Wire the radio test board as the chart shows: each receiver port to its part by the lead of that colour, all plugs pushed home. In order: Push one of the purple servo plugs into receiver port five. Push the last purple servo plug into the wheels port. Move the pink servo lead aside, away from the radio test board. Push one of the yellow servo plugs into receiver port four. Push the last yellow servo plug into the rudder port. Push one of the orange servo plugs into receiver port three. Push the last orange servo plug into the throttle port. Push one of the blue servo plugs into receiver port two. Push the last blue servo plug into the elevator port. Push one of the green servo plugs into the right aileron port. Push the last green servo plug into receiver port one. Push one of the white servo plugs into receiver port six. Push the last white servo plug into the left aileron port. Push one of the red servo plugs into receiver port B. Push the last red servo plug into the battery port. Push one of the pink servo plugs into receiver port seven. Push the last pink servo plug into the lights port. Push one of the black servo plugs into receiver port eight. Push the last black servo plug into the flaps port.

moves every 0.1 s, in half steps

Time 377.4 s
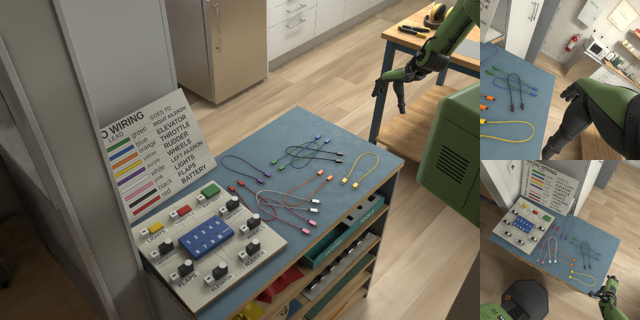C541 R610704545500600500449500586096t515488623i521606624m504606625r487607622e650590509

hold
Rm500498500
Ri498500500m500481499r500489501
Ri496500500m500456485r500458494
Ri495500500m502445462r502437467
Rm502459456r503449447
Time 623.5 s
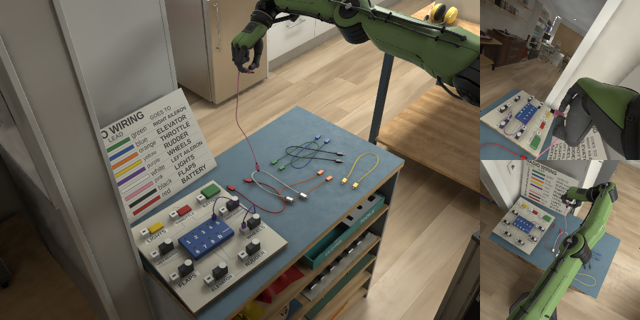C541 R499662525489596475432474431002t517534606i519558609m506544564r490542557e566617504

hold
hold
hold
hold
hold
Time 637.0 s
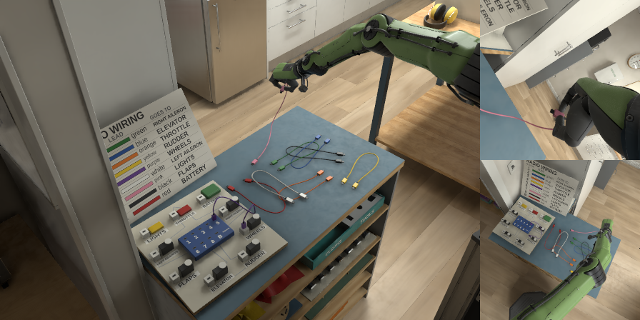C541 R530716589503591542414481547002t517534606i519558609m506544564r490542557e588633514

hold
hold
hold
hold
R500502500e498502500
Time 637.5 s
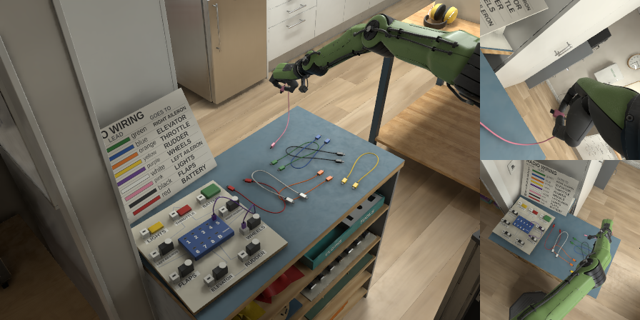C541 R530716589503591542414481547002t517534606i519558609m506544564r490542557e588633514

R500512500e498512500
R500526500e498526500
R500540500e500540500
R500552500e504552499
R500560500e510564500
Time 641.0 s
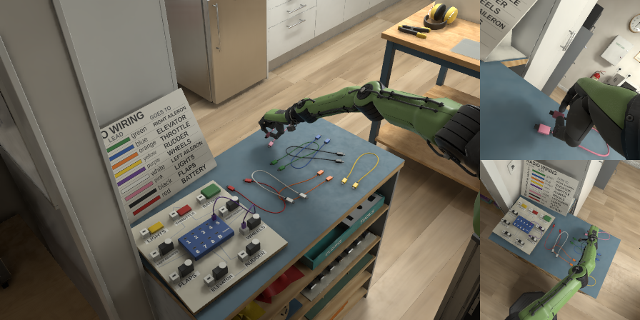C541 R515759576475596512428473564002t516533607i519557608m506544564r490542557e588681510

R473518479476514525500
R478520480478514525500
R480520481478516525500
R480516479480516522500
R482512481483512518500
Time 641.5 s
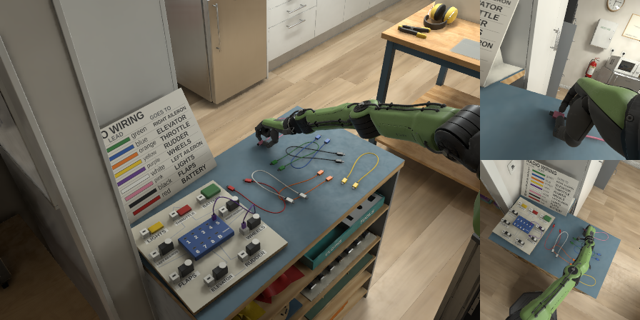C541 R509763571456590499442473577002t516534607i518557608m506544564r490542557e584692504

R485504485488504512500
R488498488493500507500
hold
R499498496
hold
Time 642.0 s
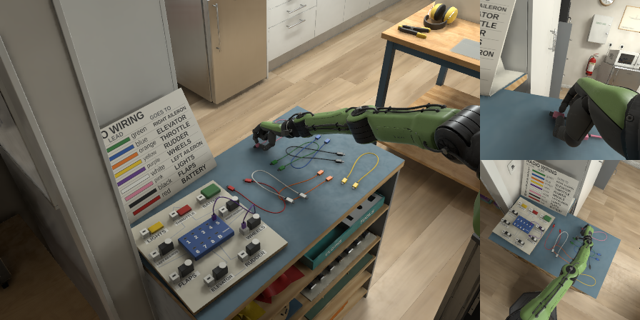C541 R506764568450586494447475581002t516534607i518557608m506544564r490542557e582694502

hold
hold
hold
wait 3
Rt500501499i500498499
Rt501500500i500499500
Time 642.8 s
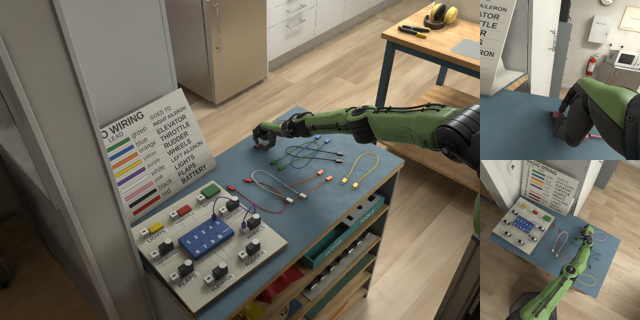C541 R506764568450586494447475581002t516534607i518557608m506544564r490542557e582693502

Rt500498500i500502500
Rt500496501i500503500
Rt499495501i499506500m500500501
Rt500493501i499509500m500499505r500499504
Rt501496500m500499507r500498506
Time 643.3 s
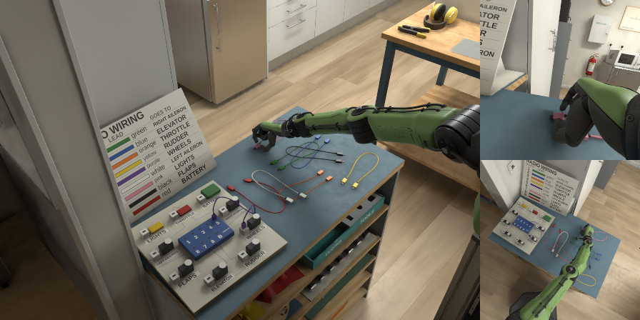C541 R506764568450586494447475581011t516528607i518563608m506544565r490542558e582693502

Rt501498499m500499507r500498506
Rm500500505r500499505
Rm500500503
R498494500498498498500m500501502r500500502
R498488500
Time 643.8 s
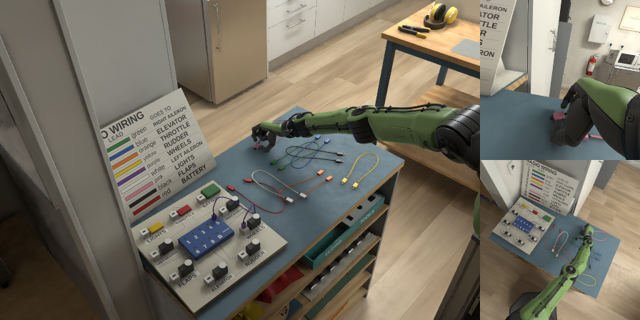C541 R506763568450586493446475581015t517526607i517568608m506543573r490540565e583693502

R500478502495496495500r500500501
R504470497493496493500
R507472493491498487500
R510470488491498485500
R511474486489494484500
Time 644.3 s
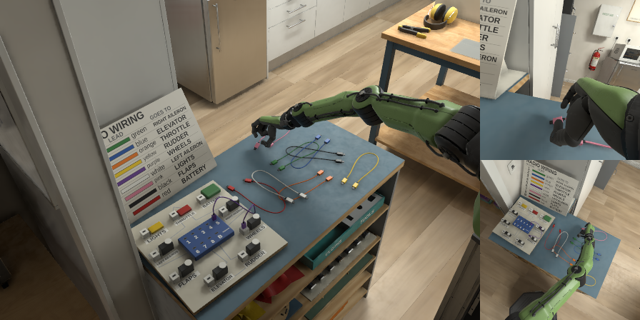C541 R507757567457589486443485581015t517526606i517568608m506544574r490540566e587681510

R510470488486490489500
R510472488482484493500
R510470490482478500500
R512470489481476506500
R512468489482476512500
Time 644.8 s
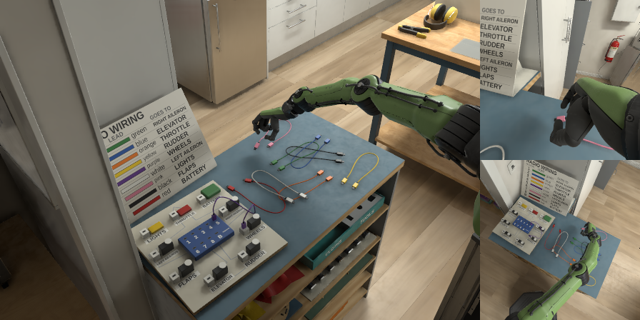C541 R510751563464588470432498574015t517526606i517568608m506544574r490540566e585676511

R510472490488482511500
hold
R503496495498498502500
R502502498
hold
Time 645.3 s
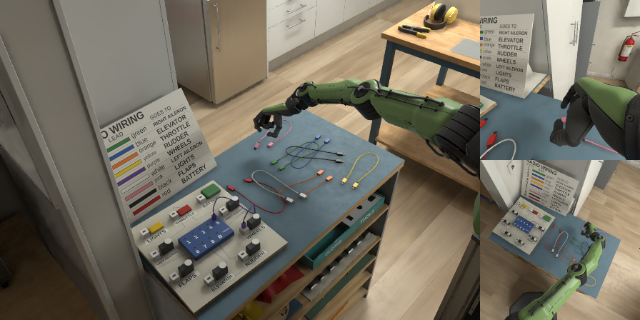C541 R511746561462583460425499567015t517526606i517568608m506544574r490540566e585679510

B496500499
B485500496
B469500492
B455500488
B446501485
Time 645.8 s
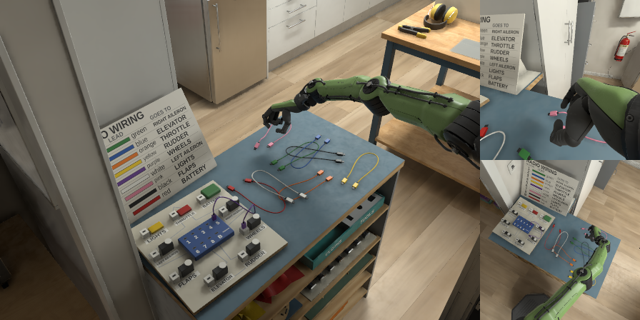C541 R522746569462584461427499568015t517526606i517568608m506544574r490540566e596679517

B442501484
B444501486
B452500489
B466500491
B482500495
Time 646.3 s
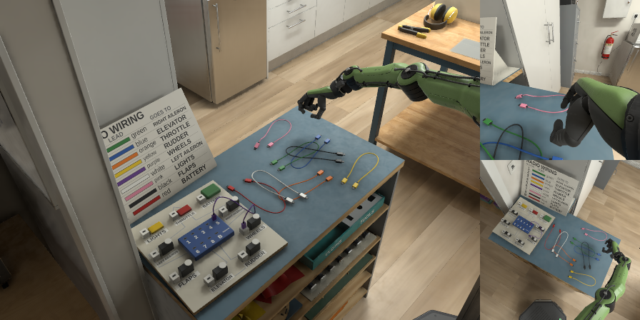C541 R552746586460583462430498571015t517526606i517568608m506544574r490540566e624679531

hold
hold
hold
hold
hold
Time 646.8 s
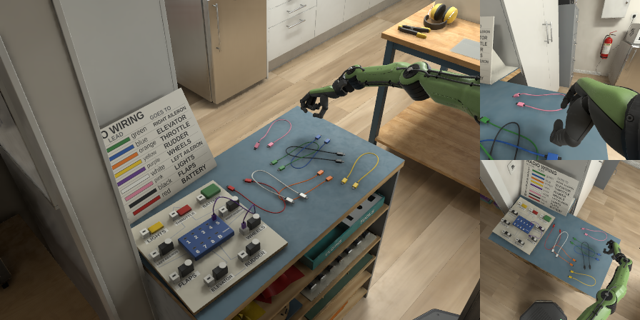C541 R555746588460584463430498572015t517526606i517568608m506544574r490540566e626679532

R502498500
R498488498e500488500
R498472498e500472500
R500456500e500458500
R504444499e498452500
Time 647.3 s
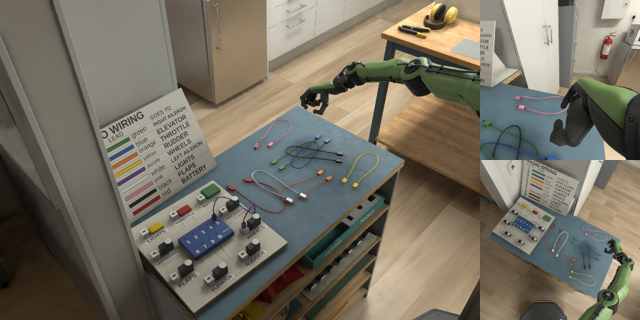C541 R555741588460584463430498572015t517526606i517568608m506544574r490540566e625674532

R502442498e498450500
R502446498e498450500
R501454496e500454500
R502454498e500454500
R502454498e500454500
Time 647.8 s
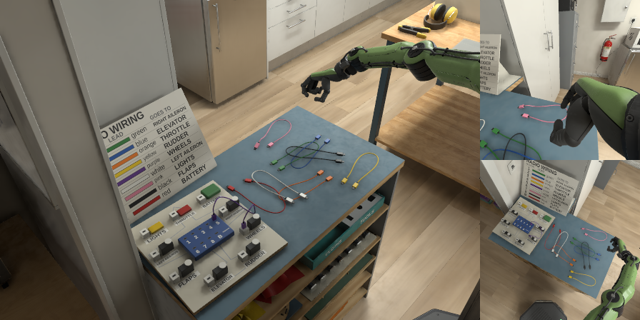C541 R555728588460583462430499571015t517526606i517568608m506544574r490540566e625661532

R502462498e502458500
R502478498e502474500
hold
hold
hold
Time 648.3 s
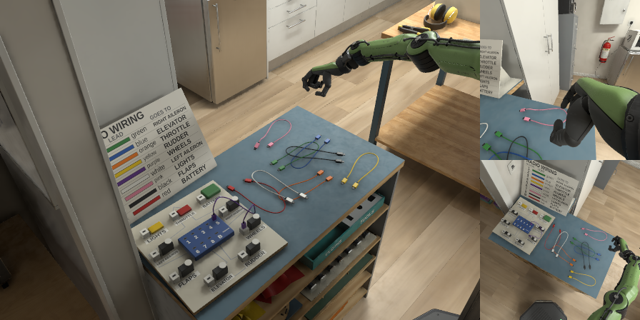C541 R555723588460584463430498572015t517526606i517568608m506544574r490540566e626655532

hold
R501500496500498500500t500501500i500499500
R508510476493492495500i500498499
R515524452488484488500t500504499i500496498m500500498r500501498
R524536434482478483500t500501500i500499500m500500501r500501500
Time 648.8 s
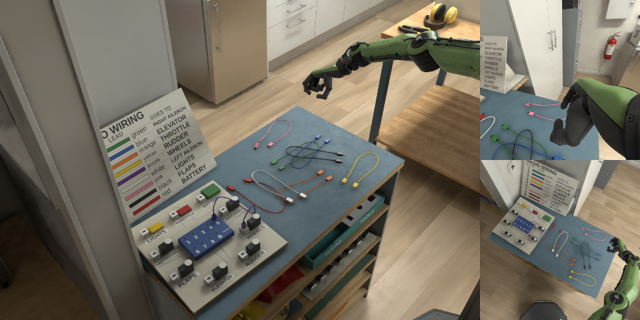C541 R557725583465583457426504568013t517527606i517566607m506544573r490540566e627655533

R528540423482476481500t500502499i500498499m500500499r500500499
R531544417482476481500t500501501i500498501m500500501r500500501
R532544412484478481500t500501500i500498500
R533546410486480478500t501503499i501496499m500500498r500500498
R533544410488480478500t500501500i500499500m500500501r500500501
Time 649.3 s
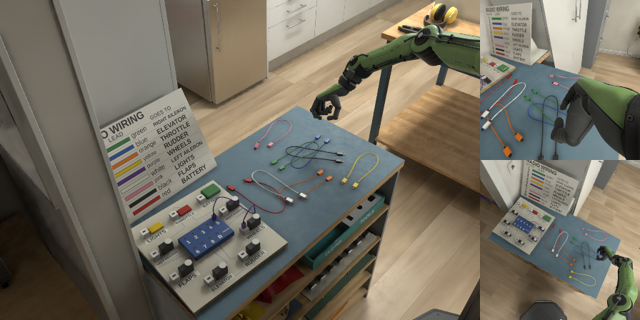C541 R565737562489579440417526550009t517530606i518563607m506544573r490541565e629651535

R531542410493480477500t500503499i500497499m500500499r500500499
R530542413502482477500t500500501i500501501m500500502r500500502
R522546424512488479500
R515548440520494486500i500502501
R506544456526502495500t500499500
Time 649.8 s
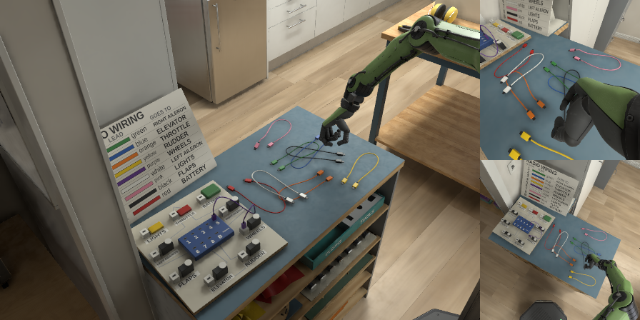C541 R572748543510581442418539541007t518531607i518563608m506544574r490540566e626644535

R502538467527508501500
R499532474525510505500
R500526478525512505500
R502520479527512505500
R504512481527514505500
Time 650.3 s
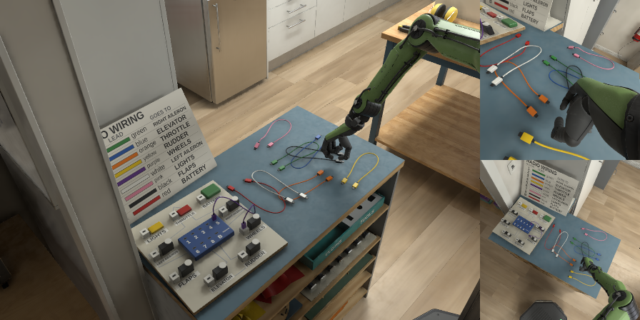C541 R572757536505592461421527555008t518531606i518563608m506544574r490541566e625643535

R508506480527514505500
R513498481527514505500
R515492481527512505500
R518488478525512505500
R524488469517514505500
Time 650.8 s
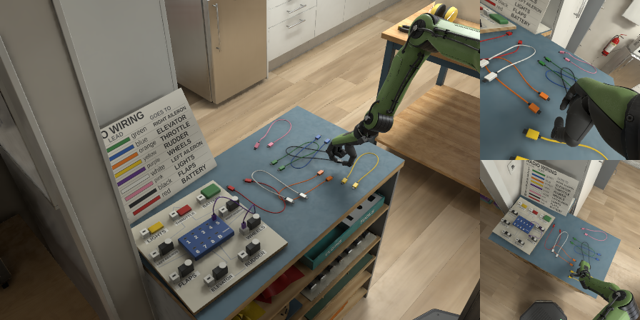C541 R575757531496599486428507569008t518531606i518563608m506544574r490541566e626643536

R529492460509512502500
R525504459494502499500
R517514464483492495500
R508512478485492495500
hold
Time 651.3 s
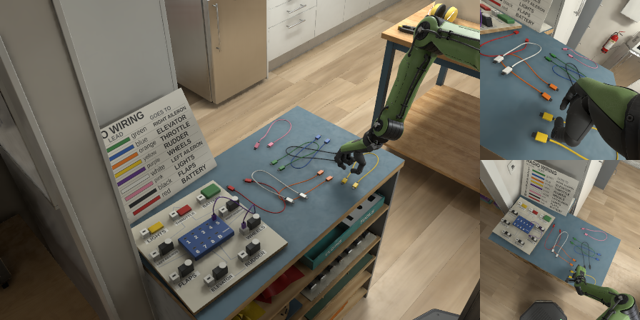C541 R581758522497598482429511569008t518531606i518563608m506544574r490541566e629645536

hold
hold
hold
hold
R500502502
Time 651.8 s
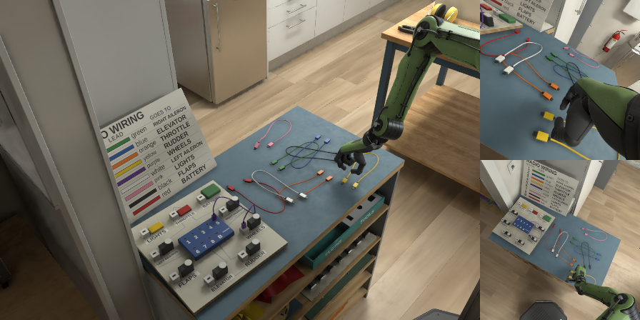C541 R581758522497598481429511569008t518531606i518563608m506544574r490541566e629645536

hold
hold
hold
R495506497501498504500
R490516490503496507500
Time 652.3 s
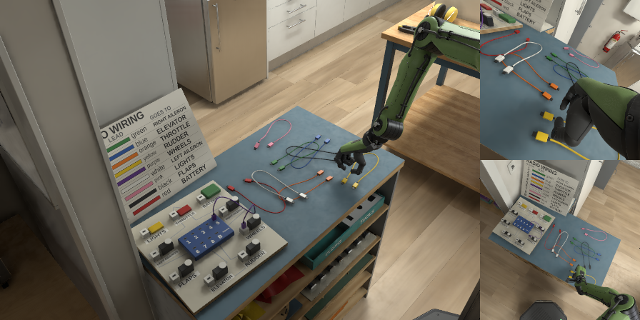C541 R580759522497598481428511569008t518531606i518563608m506544574r490541566e631646536

R489524486505496507500
R491526485505498505500
R494524491503498504500
R495522495
R496518499
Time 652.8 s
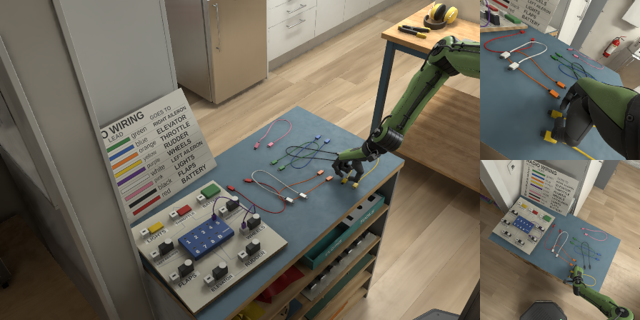C541 R578765520493599484426506567008t518531606i518563608m506544574r490541566e644661534

R498514498
R500508498
hold
hold
hold
hold
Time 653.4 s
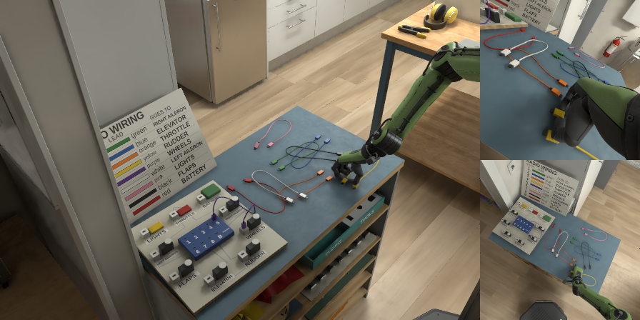C541 R578767520493599484426506567008t517531606i518563608m506544574r490541566e646664533

hold
hold
R498500500
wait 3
Rt500505500i500495500
hold
Ri500495500
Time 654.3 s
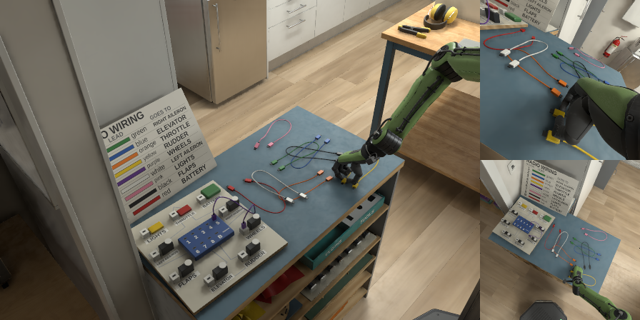C541 R578767520493599484426505567003t518534606i518560608m506544574r490541566e646664533

R500502500i501495500
R500502500t500499499i500498498m500500499r500500499
R500500500t500501498i501496497m500500497r500500497
R500494500
R500488500t501504498i501496498m500500497r500500497
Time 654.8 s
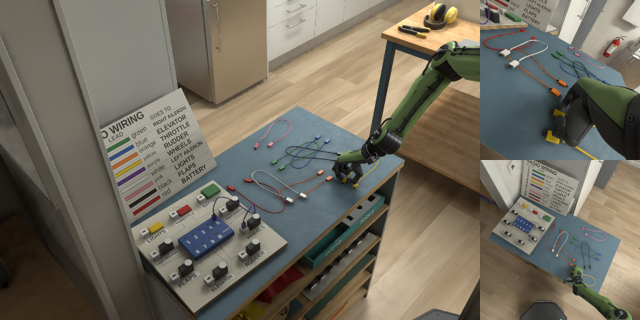C541 R578766520493599484426505567002t518534606i518558607m507544572r490541564e645664533

R500478498m500500497r500500497
R500472500m500500497r500500497
R500464500500500498500t500503499m500500497r500500497
R502464500502502498500m500500497r500500497
R502476498
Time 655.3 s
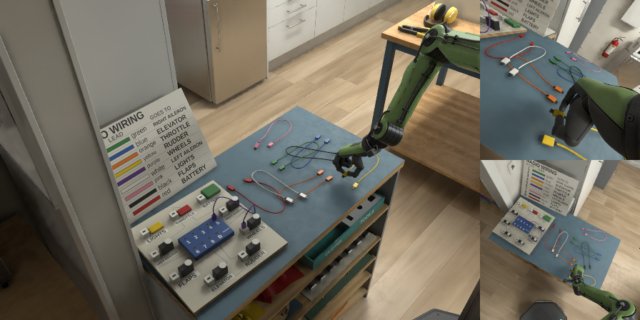C541 R578758519494599485427506568002t518534606i519558607m507544567r490541559e636652536

R502492500500500498500m500500497r500501498
hold
hold
Rt500504499m500501499r499501499
hold
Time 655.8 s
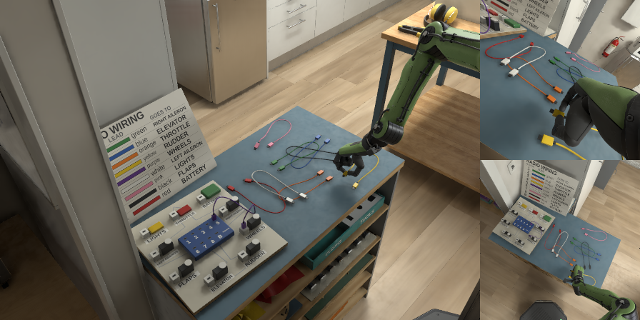C541 R578758520495599484427507568002t518534606i519558607m507544564r490542557e634649536

R498496500502502502500
R494482503515506503500
R491464506527510505500
R490452510532512508500
R488446512532514508500
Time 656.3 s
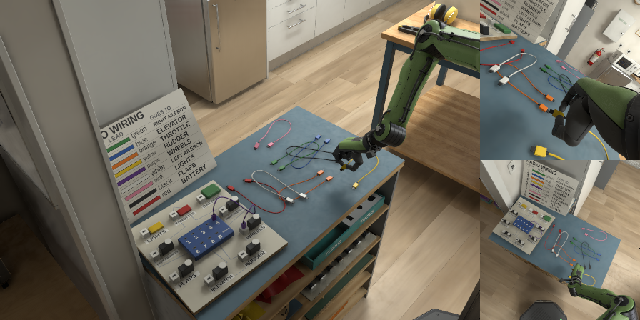C541 R576751522490599503432491573002t518534606i519558607m507545564r489542557e631648536

R485444517533516510500
R481442520533516512500
R473444530533518512500
R463446538531518512500
R446450537525516512500
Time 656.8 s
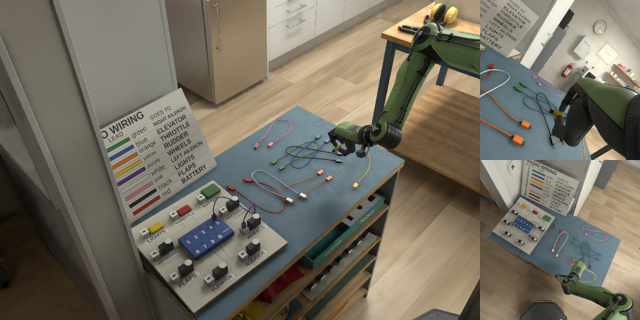C541 R569736530484593532446465576002t518534607i519558607m507545564r489542557e629650535

R432452526516514511500
R430468487500506510500
R435488447485498507500
R444504421476492505500
R451516414474490501500
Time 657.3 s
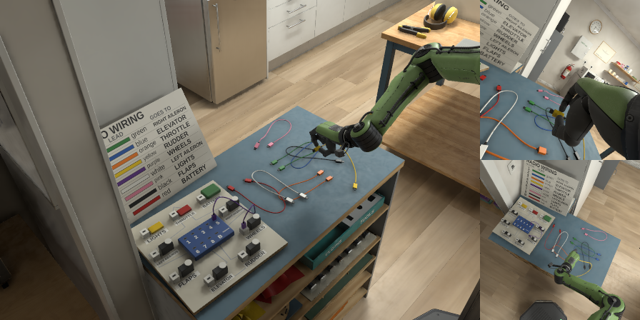C541 R552733521479594526449467579002t518534607i519558607m507545564r489542557e629663531

R452522411473488499500
R450526412475486499500
R453530413479484496500
R455532413480482494500
R454534411482480493500
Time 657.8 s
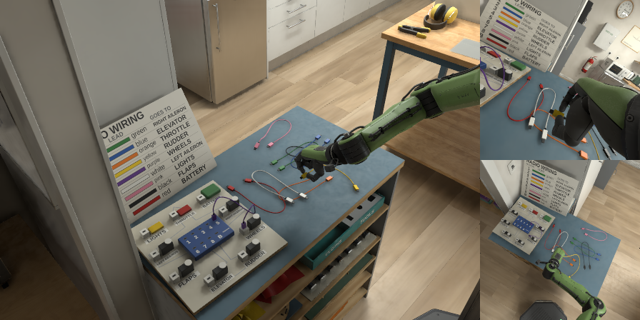C541 R541739500481598506439483577002t518534607i519558607m507545564r489542557e629684516

R452534411486478492500
R452536411488478490500
R454536411490476490500
R454538411492474489500t500505497i500496499
R455536413494474491500
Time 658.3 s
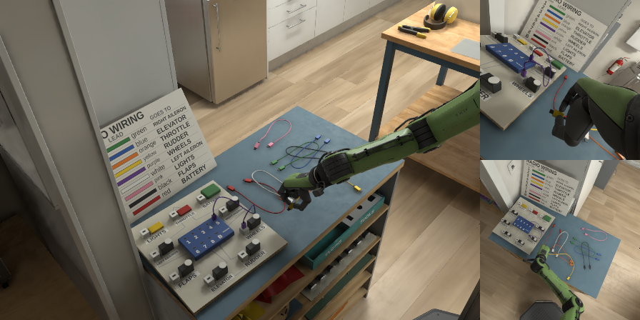C541 R528750475491599492422498562002t518534606i518558608m507545564r489542557e622699495

R458534419494476491500
R464530428497480493500
R471524443497484493500
R477518458497488494500
R489510476
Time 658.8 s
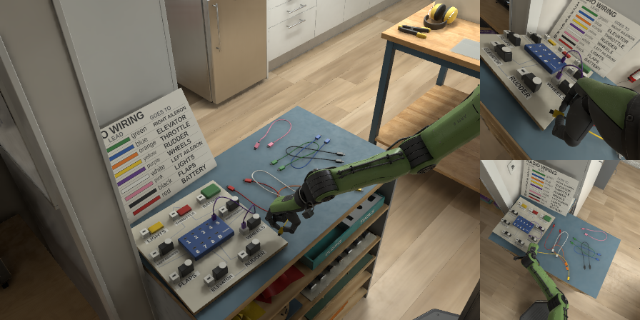C541 R520756459499599488413505550002t518535606i518558609m507545564r489542557e613702478

hold
R500500500500500500500
hold
hold
hold
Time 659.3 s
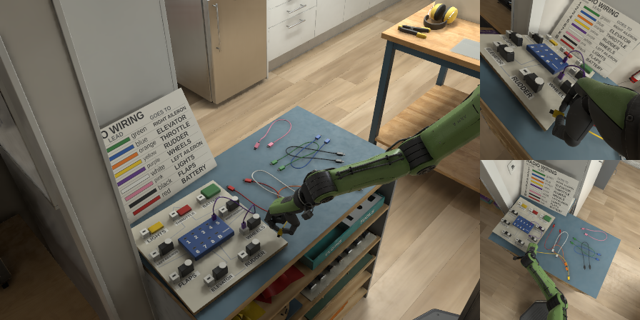C541 R520757459499599488413505550002t518535606i518558609m507545564r489542557e613702476

R502508500498500502500
R502516500497500505500
R502518500
R502516500496500503500
R502514500
